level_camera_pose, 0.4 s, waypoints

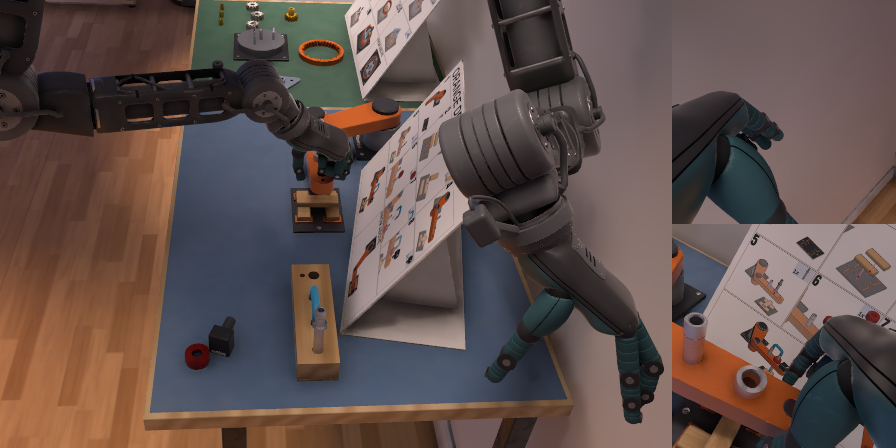R 29 758 1010, -2 98 18, 100 0 10, 36, tips 15 12 125, 15 81 125, 7 44 69, -10 42 61. L 234 513 394, -7 96 -27, -96 1 29, 96, tips 15 12 123, 21 -106 124, 4 -106 125, -13 -107 122. Camera 1628, 4 65 76, 100 -7 0
R507690502498598518600500510036t500500500i500500500m500500500r500500500 L558628348493596473404501529096t500500500i500500500m500500500r500500500

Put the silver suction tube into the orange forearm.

R508682502498598518600500510034t500501500i500501500m499499505r500499505 L558628349
